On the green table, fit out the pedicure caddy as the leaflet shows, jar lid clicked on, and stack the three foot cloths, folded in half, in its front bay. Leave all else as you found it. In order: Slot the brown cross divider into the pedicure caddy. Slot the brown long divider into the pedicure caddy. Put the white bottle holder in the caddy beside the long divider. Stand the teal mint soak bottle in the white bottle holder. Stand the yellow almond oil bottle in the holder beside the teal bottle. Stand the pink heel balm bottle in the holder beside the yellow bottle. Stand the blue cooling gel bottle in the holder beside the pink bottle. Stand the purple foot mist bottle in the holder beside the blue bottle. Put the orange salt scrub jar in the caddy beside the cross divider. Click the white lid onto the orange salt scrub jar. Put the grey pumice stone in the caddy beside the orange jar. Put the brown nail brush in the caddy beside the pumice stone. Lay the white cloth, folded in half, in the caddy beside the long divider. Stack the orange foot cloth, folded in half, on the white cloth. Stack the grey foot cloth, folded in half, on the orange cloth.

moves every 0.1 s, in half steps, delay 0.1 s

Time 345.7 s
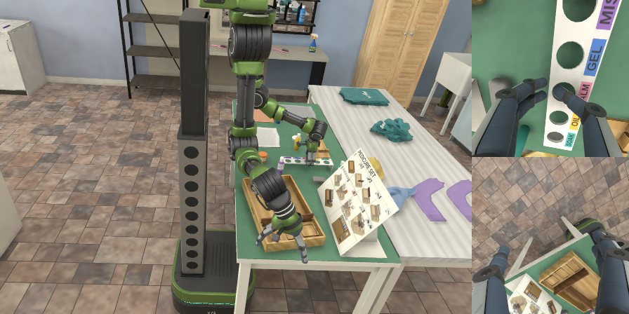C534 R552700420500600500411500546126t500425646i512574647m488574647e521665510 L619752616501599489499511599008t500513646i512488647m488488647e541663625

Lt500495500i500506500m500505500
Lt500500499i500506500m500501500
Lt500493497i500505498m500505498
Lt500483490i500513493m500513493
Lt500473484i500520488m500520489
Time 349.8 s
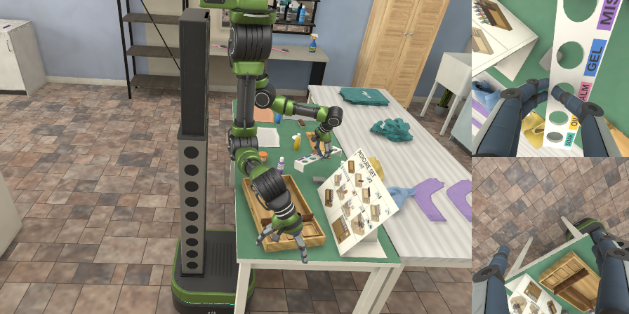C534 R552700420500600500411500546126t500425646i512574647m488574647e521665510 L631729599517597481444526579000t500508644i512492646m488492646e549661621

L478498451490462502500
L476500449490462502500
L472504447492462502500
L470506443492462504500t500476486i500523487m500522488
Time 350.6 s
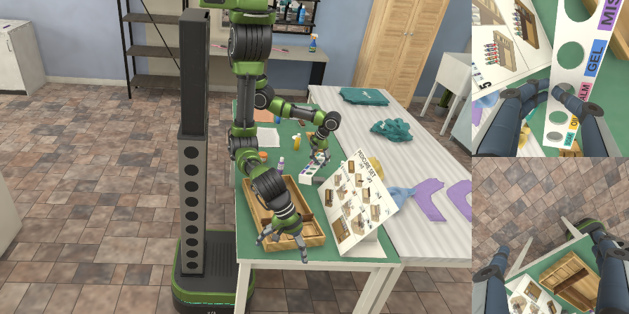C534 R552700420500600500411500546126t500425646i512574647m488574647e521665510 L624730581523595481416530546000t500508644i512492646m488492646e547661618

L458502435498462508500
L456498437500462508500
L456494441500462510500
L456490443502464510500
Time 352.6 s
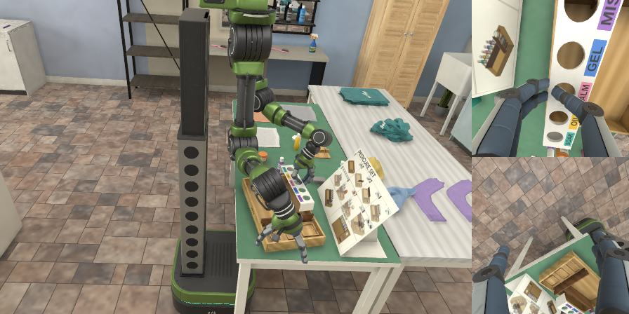C534 R552700420500600500411500546126t500425646i512574647m488574647e521665511 L596732548511599503403511480000t500508644i512492646m488492646e544660608

hold
hold
L498502504500500502500
L498506504500500504500
L498508504500498506500
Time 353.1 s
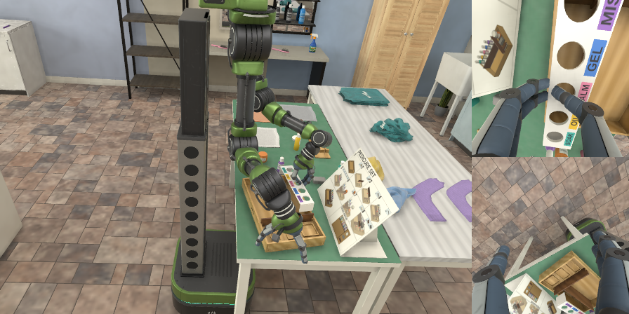C534 R552700420500600500411500546126t500425646i512574647m488574647e521665511 L595733548510599503403510480000t500508644i512492646m488492646e544660608

L498508502500498508500
L498510502
L498510502t500476488i500523487
L498512502
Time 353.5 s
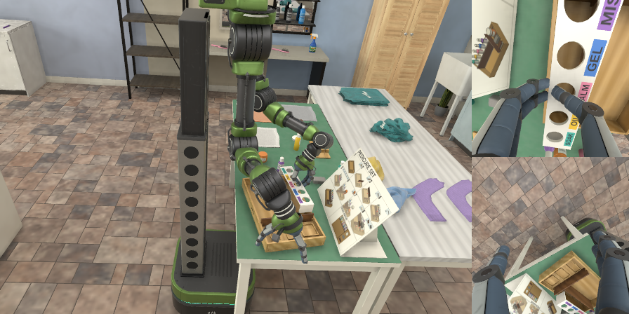C534 R552700420500600500411500546126t500425646i512574647m488574647e521665511 L595734548507600503402507479000t500508644i512492646m488492646e546659607

L498512502
L498514502
L498516502t500475485i500522487
L498516502
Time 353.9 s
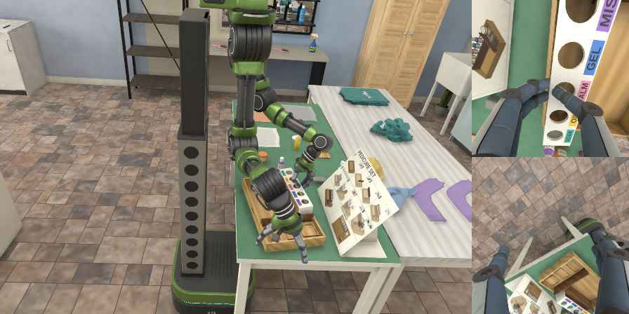C534 R552700420500600500411500546126t500425646i512574647m488574647e521665511 L595737548506600503402507479000t500509645i512493646m488493646e546659606

L498516502
L498516502
L498514502
L498514502
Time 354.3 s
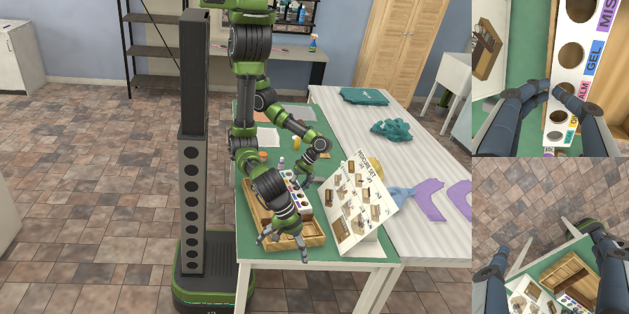C534 R552700420500600500411500546126t500425646i512574647m488574647e521665511 L595740548506600503402507479000t500509645i512493646m488493646e547658606

L498512502
hold
hold
hold
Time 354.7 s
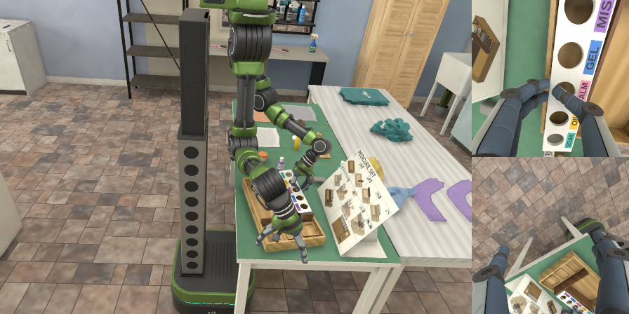C534 R552700420500600500411500546126t500425646i512574647m488574647e521665511 L595742548506600503402507479000t500509645i512493646m488493645e548658605

L498498502498500500500
hold
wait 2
L498498502498498502500
L500498502496498506500
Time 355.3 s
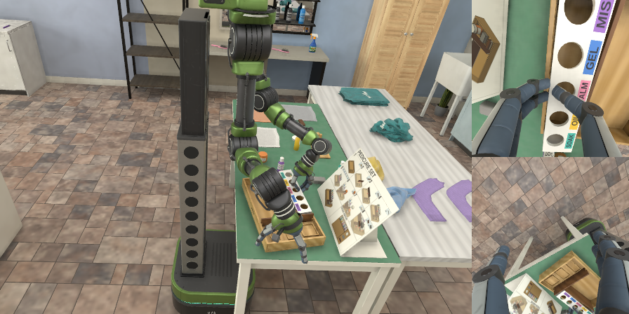C534 R552700420500600500411500546126t500425646i512574647m488574647e521665511 L595742548506600503402506479000t500509645i512493646m488493645e548658605

L500498502496498508500
L500498502494500508500
L500498502496500508500
L500496500496500508500
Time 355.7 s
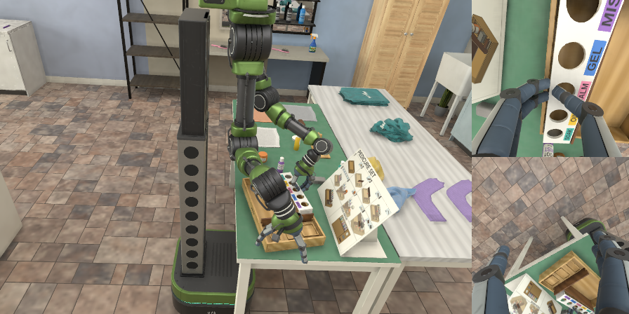C534 R552700420500600500411500546126t500425646i512574647m488574647e521665511 L595742548502600501402503478000t500509645i512493645m488493646e549657605

hold
L498498502498498504500
hold
L498498502
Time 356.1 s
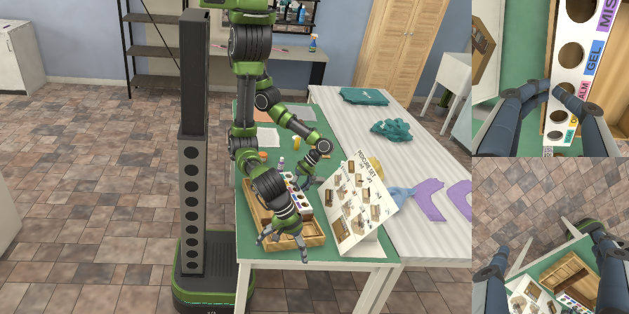C534 R552700420500600500411500546126t500425646i512574647m488574647e521665511 L596742548499600500402499478000t500509645i512493645m488493646e551657604

hold
hold
L498500502500500502500
L498502502502502504500
L498502504502502506500
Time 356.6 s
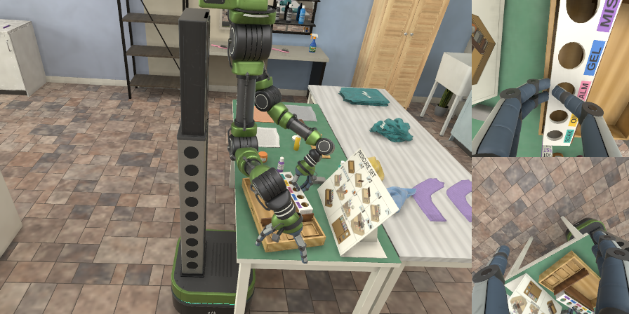C534 R552700420500600500411500546126t500425646i512574647m488574647e521665511 L596742548498600500403498477000t500509645i512493645m488493646e551657604

L498502504502500506500
L498504502t500474485i500521488
L498508502
L498510502
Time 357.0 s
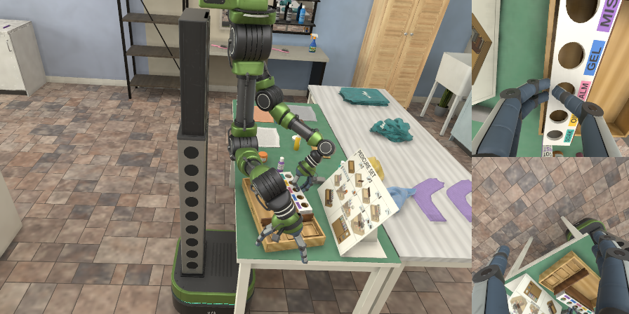C534 R552700420500600500411500546126t500425646i512574647m488574647e521665511 L595743548495600501403496478000t500509645i512493645m488493646e553655603

L498512502
L498512502
L498512502
L498512502
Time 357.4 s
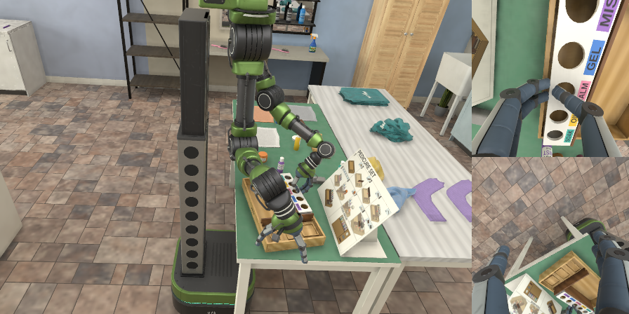C534 R552700420500600500411500546126t500425646i512574647m488574647e521665511 L595745548495600501403495477000t500509645i512493646m488493646e554655602

L498510502
hold
hold
L498500502
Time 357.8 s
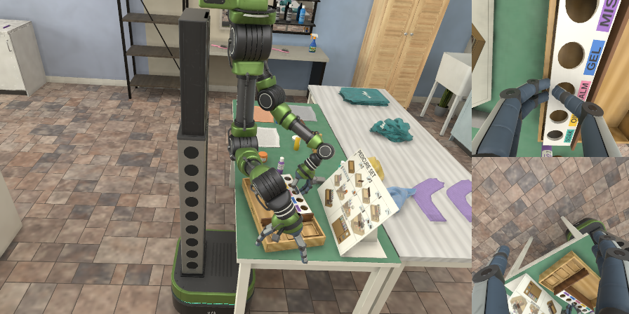C534 R552700420500600500411500546126t500425646i512574647m488574647e521665511 L595747548495600501403495477000t500509645i512493645m488493646e555654601

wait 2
Lt500480489i500516492m500516492
Lt500493497i500506498m500506498
Lt500501500i500499500m500499500
Lt500502500i500498500m500498500
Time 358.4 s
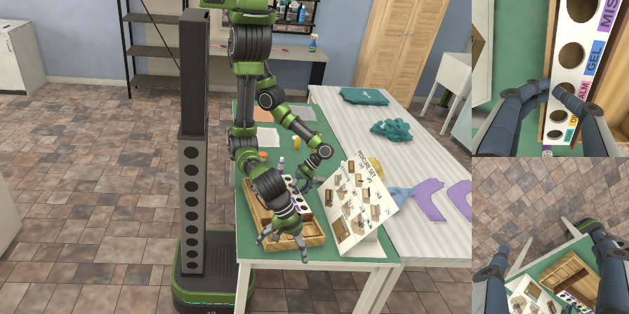C534 R552700420500600500411500546126t500425646i512574647m488574647e521665511 L595747548495600501403495477000t500510645i512493645m488493646e555654601

L498500502t500502499i500496500m500496500
Lt500502499i500495500m500495500
Lt500506499i500490501m500490501
Li500488502m500489501
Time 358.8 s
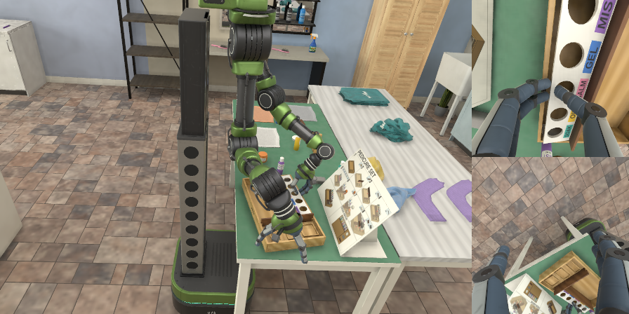C534 R552700420500600500411500546126t500425646i512574647m488574647e521665511 L595747548495600501403495478005t500514645i512492645m488491645e555654601

Lt500504500i500489502m500489501
Li500490502m500491502
Lm500498501
Li500501500m500503500
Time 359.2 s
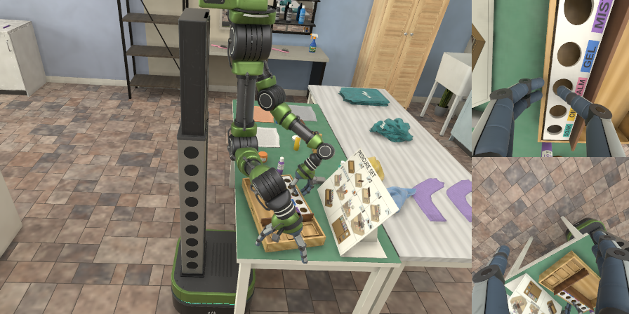C534 R552700420500600500411500546126t500425646i512574647m488574647e521665511 L595747548495600501403495477022t500519645i512480646m488479646e555654601

Li500504500
hold
hold
Lm500501500
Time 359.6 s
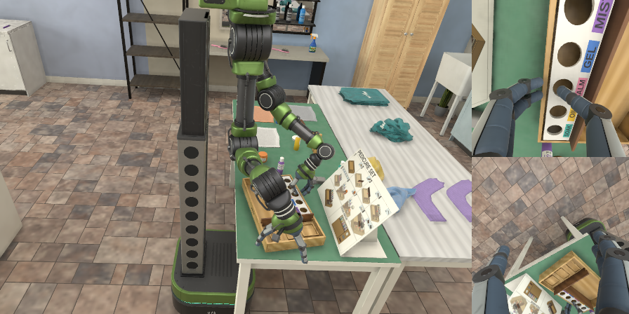C534 R552700420500600500411500546126t500425646i512574647m488574647e521665511 L596747548495600501403495477020t500519645i512481647m488482646e555654601

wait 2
L498482502t500509500i500491499m500491500
L498464502500502500500t500518500i500483499m500482500
L504448504498506498500t500519500i500481500m500481500
L510442506496514496500m500486500
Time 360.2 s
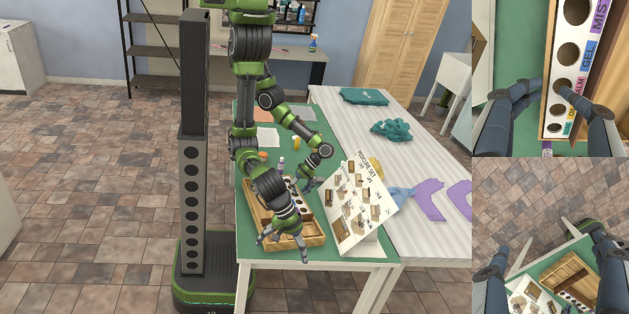C534 R552700420500600500411500546126t500425646i512574647m488574647e521665511 L596745548495600501403495478033t500526645i512476646m488476647e554655602

L520450509494524494500
L528464513490534490500
L535476517490542488500
L537484521490546488500
